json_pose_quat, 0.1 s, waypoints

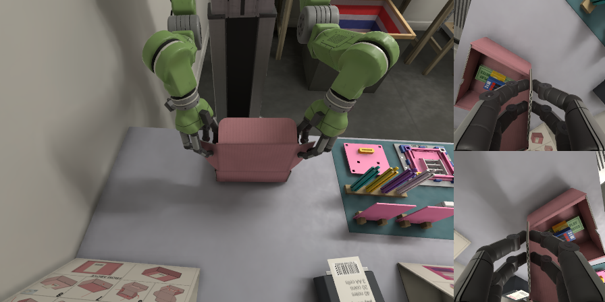R 534 -137 166, 18 21 -96, -80 60 -2, 0, tips 18 -8 146, 18 6 146, -18 6 146, -18 -7 146. L 551 124 166, 15 -23 -96, 88 48 2, 0, tips 18 7 146, 18 -6 147, -18 -7 146, -18 6 146. Base. Camera 870 -87 661, -55 1 -84, 3 100 -1
{"right": {"position": [0.534, -0.137, 0.166], "rotation": [0.128, -0.447, 0.884, 0.053], "gripper": 0.000, "thumb": [0.018, -0.008, 0.146], "index": [0.018, 0.006, 0.146], "middle": [-0.018, 0.006, 0.146], "ring": [-0.018, -0.007, 0.146]}, "left": {"position": [0.551, 0.124, 0.166], "rotation": [0.123, 0.506, 0.852, -0.062], "gripper": 0.000, "thumb": [0.018, 0.007, 0.146], "index": [0.018, -0.006, 0.147], "middle": [-0.018, -0.007, 0.146], "ring": [-0.018, 0.006, 0.146]}, "base": [0.000, 0.000, 0.000]}

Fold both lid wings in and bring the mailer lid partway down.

{"right": {"position": [0.528, -0.131, 0.167], "rotation": [0.139, -0.348, 0.927, 0.039], "thumb": [0.018, 0.006, 0.140], "index": [0.018, -0.014, 0.136], "middle": [-0.018, -0.013, 0.136], "ring": [-0.018, 0.010, 0.137]}, "left": {"position": [0.544, 0.119, 0.166], "rotation": [0.133, 0.410, 0.901, -0.047], "thumb": [0.018, -0.006, 0.140], "index": [0.018, 0.014, 0.136], "middle": [-0.018, 0.010, 0.136], "ring": [-0.018, -0.011, 0.137]}, "base": [0.001, 0.000, 0.000]}
